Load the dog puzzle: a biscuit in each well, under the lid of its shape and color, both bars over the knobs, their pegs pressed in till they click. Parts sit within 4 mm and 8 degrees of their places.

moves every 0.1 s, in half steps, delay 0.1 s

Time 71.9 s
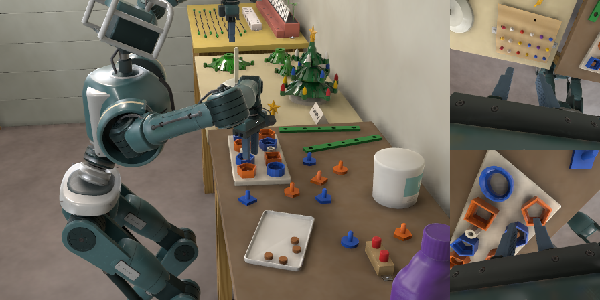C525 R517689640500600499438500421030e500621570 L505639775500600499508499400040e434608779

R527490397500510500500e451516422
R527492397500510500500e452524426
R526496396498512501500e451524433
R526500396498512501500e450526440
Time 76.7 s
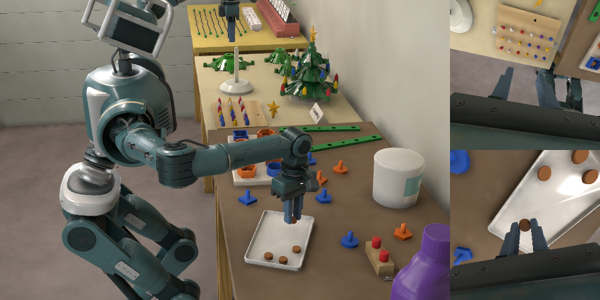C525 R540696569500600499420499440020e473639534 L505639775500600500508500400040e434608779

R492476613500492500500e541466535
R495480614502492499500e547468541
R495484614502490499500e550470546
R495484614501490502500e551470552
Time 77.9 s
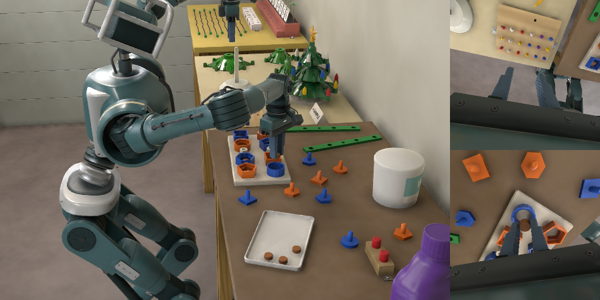C525 R535687640499600499434499425020e501623570 L505639775500600500508500400040e434608779

R495502614502492499500e528496596
R495504614502492499500e521498600
R497508613502490499500e518506602
R496516607500490500500e514516599
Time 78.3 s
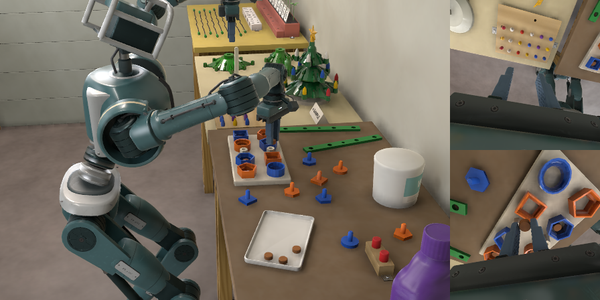C525 R534687663500600499438499421020e508622591 L505639775500600500508500400040e434608779

R495522589e508518584
R496526565502496499500e504516563
R501532536e504518534
R500536513
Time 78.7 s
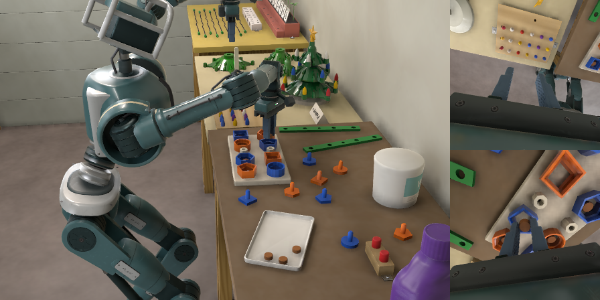C525 R533692680500600499442499419020e509625609 L505639775500600500508500400040e434608779

R501526502
hold
hold
R499500498
hold
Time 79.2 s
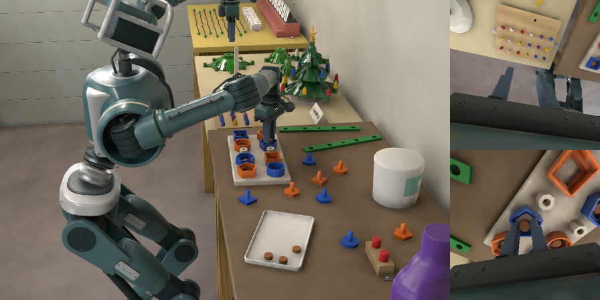C525 R533696681500600500442500419020e510628610 L505639775500600499508500400040e434608779

hold
R498500501498498501500
hold
R498500501
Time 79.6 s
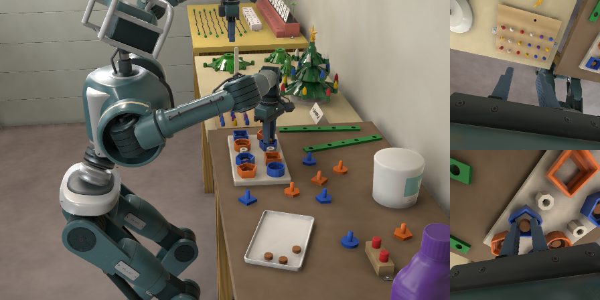C525 R533696681500600499442499418020e510628610 L505639775500600500508500400040e434608779

R499500498500500500506
hold
R500500500
hold
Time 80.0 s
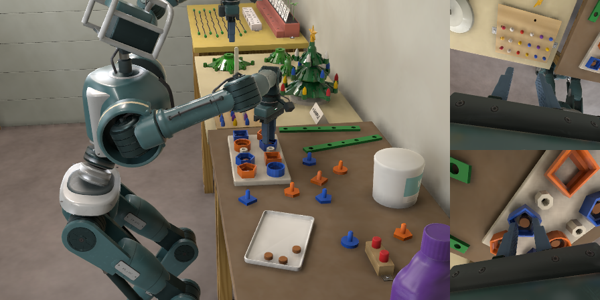C525 R533696681499600499443499418026e510628610 L505639775500600500508500400040e434608779

hold
hold
R501484481500498500500
R502470456500496500504
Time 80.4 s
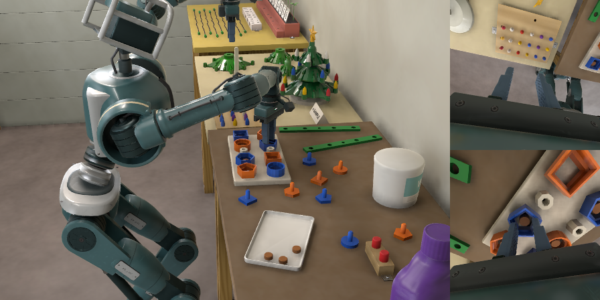C525 R533696681499600499443499418026e510628611 L505639775500600499508500400040e434608779

R503466426500496500500
R505474402500494500500
R506480388500492500500
R505484386500492500500e478490396
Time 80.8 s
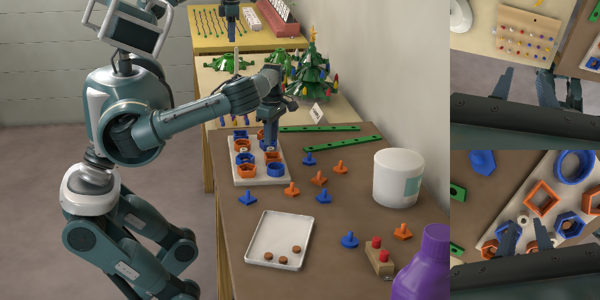C525 R534690664500600499446499416030e509624597 L505639775500600499508499400040e434608779

R505490386500492500500e471494400
R507492385500492500500e468502402
R507496385498492501500e464508406
R505496386498492501500e459510411
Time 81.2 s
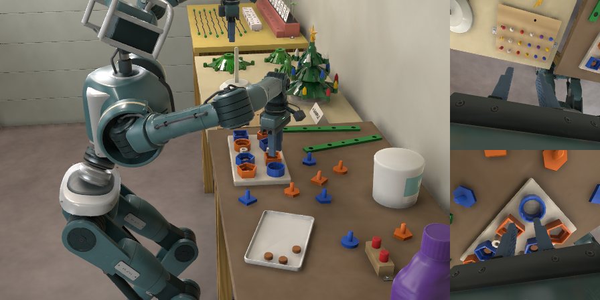C525 R535688640500600500451500413030e504624575 L505639775500600499508499400040e434608779

R505498386498492501500e455514415
R504498384500492500500e452518419
R505500386500490500500e448520424
R505502386500490500500
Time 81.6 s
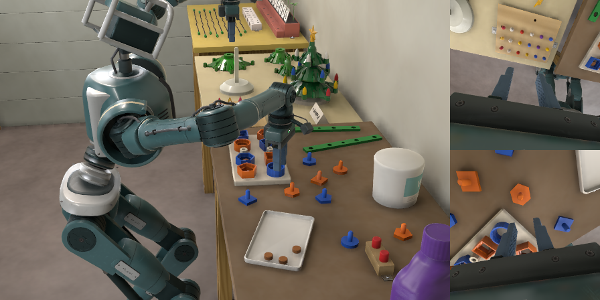C525 R537687617500600500456500410030e495626557 L505639775500600499508499400040e434608779

R507506385498492501500
R507506385498492501500
R505506386498492501500
R505508386500492500500
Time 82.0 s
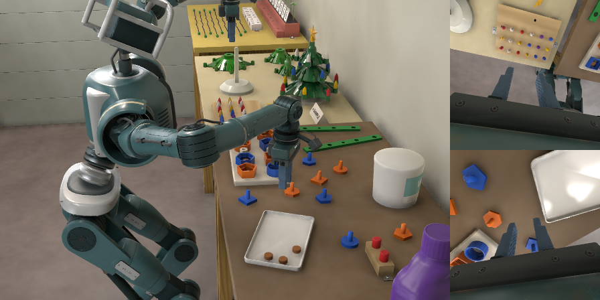C525 R538688593500600500463500407030e484632543 L505639775500600499508499400040e434608779

R505510386500492500500e451522463
R505514386498492501500e457518471
R506516388497492499500
R506518388499492498500
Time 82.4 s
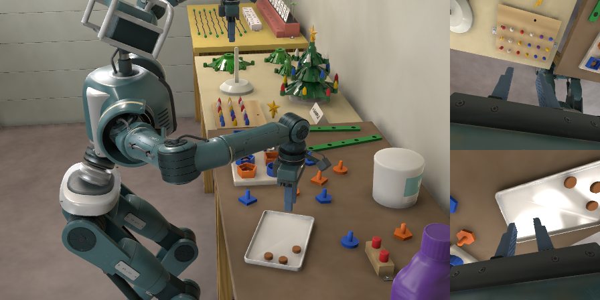C525 R539690570499600500468500405030e474637535 L505639775500600499508499400040e434608779

R504524393500492500500
R504528405498492501500
R504534435
R503532462
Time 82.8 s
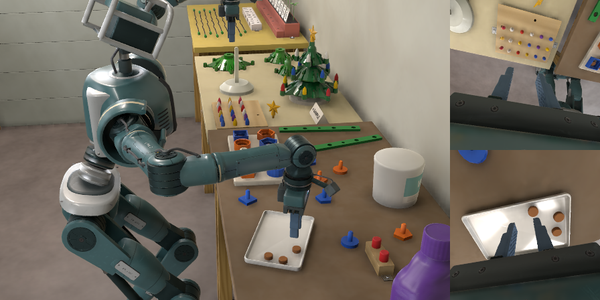C525 R541695549499600500473500404030e468643531 L505639775500600499508499400040e434608779

R501522486
hold
hold
hold
R503510501500498500500
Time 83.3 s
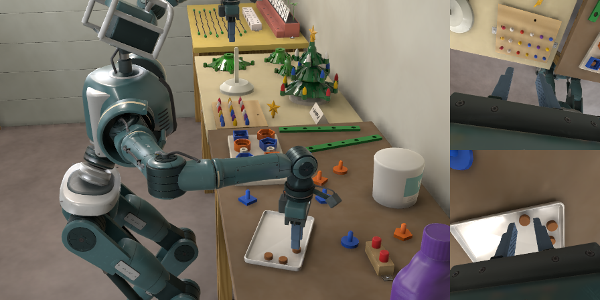C525 R541699546499600500473500404030e467644531 L505639775500600499508499400040e434608779

R503522501
R501526502
R500520500
R500512500
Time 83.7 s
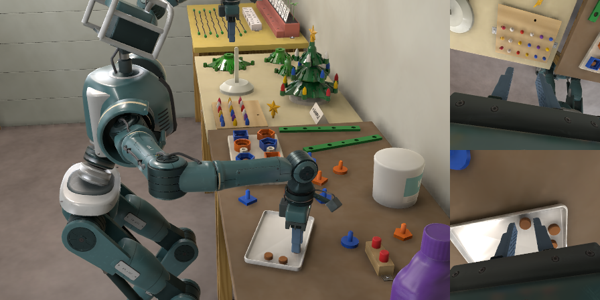C525 R541703546499600500474500403030e468645531 L505639775500600500508500400040e434608779

hold
hold
R500500500500500500497
R500500500500500500496
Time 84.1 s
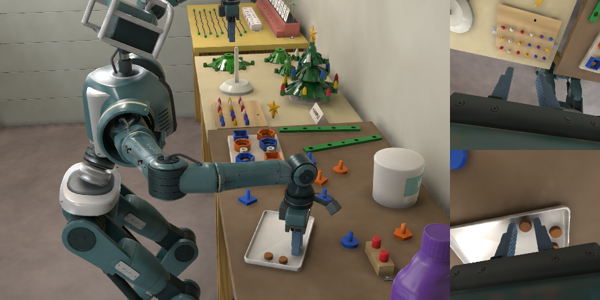C525 R541704546499600500474500403030e468645531 L505639775500600500508500400040e434608779

hold
R500500500500500500497
hold
R500500500500500500497
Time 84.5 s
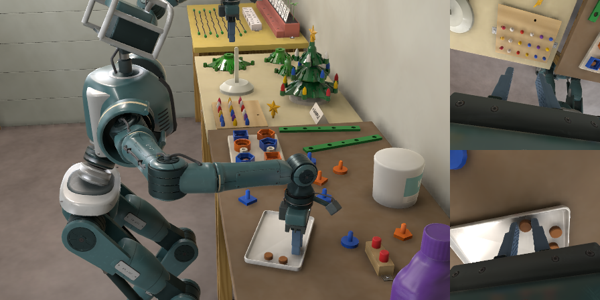C525 R541704546500600500474500403023e468645531 L505639775500600500508500400040e434608779

hold
hold
hold
hold
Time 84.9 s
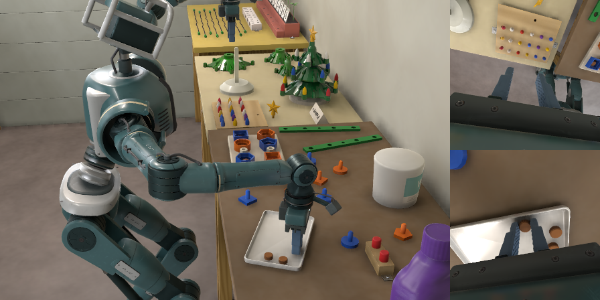C525 R541704546500600500474500403021e468645531 L505639775500600500508500400040e434608779

hold
hold
R498480510
R498462526500500500497
R499456557502500499509e508476507
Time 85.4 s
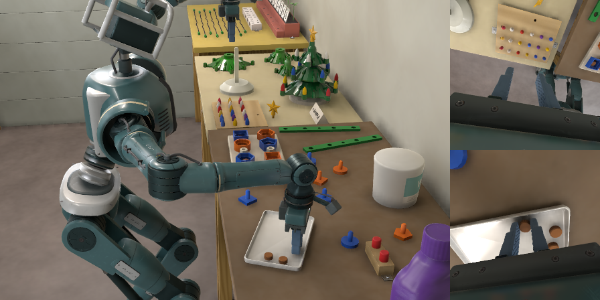C525 R541703546499600500474500403020e468645531 L505639775500600500508500400040e434608779

R496460586e517474511
R496466604500500500500
R495472609
R493476610
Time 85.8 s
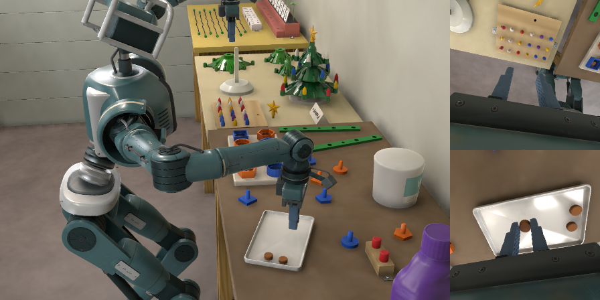C525 R540694562500600500474500403020e471640533 L505639775500600500508500400040e434608779

R493478610
R495482609e543470534
R495484609e547466541
R495484609
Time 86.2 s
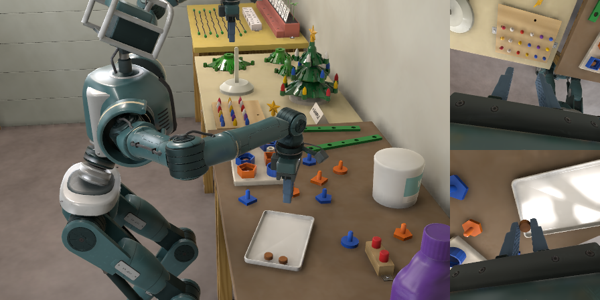C525 R539690585500600499474499403020e479635539 L505639775500600500508500400040e434608779

R496486611
R496490611
R494492612e550472564
R496492611
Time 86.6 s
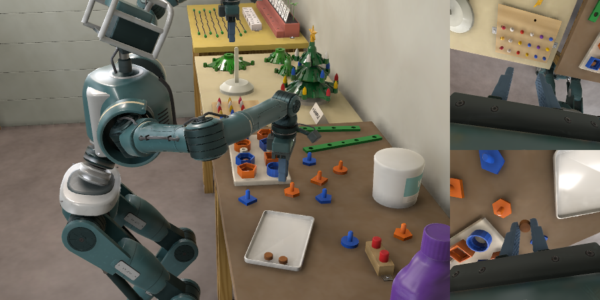C525 R537687608500600499474499403020e490630550 L505639775500600500508500400040e434608779

R496494611
R496500611
R495504609
R495508609e537488587
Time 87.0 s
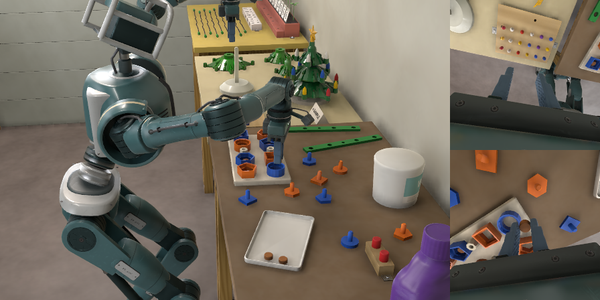C525 R536686631500600499474499403020e500625565 L505639775500600500508500400040e434608779

R495514605
R495522584
R498530560
R501534531
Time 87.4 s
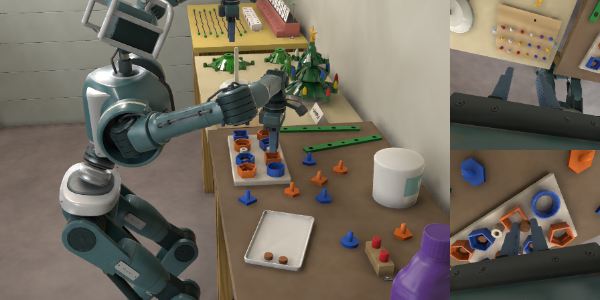C525 R534689652500600499474499403020e507624583 L505639775500600500508500400040e434608779

R501536511
R500524500
hold
hold
